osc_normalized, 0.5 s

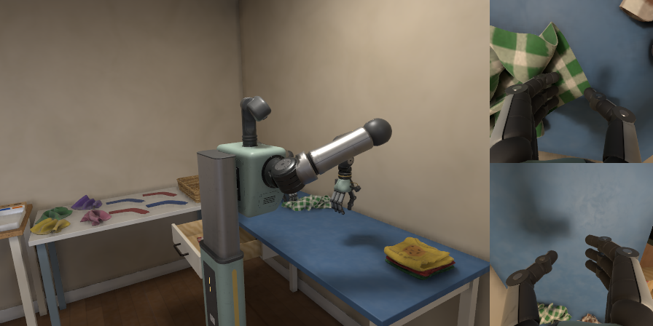R 462 -152 1022, 0 0 -100, -100 6 0, 44, tips 0 -31 145, 23 30 147, 0 30 146, -23 30 147. L 626 479 859, 1 -4 -100, -9 99 -4, 40, tips 0 29 145, 23 -27 147, 0 -28 147, -23 -27 147. Base. Camera -647 -1148 1559, 49 84 -21, 86 -51 -5

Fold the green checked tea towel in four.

[0.002, 0.002, -0.001, 0.000, 0.000, 0.000, 0.30, 0.000, 0.000, 0.000, 0.000, 0.000, 0.000, 0.000, 0.000, 0.000, 0.000, 0.000, 0.000, 0.005, 0.003, -0.003, 0.000, 0.000, 0.000, 0.90, 0.000, -0.112, -0.037, 0.000, 0.071, -0.018, 0.000, 0.079, -0.017, 0.000, 0.082, -0.018, 0.000, 0.000, 0.000]
